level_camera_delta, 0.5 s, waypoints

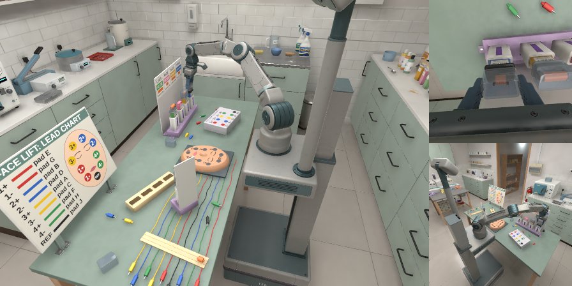R -165 642 1532, -16 99 4, -26 0 -97, 56. Base. Camera 831, -1 58 81, 100 1 0

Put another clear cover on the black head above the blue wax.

R499511501500500500490 B500500500
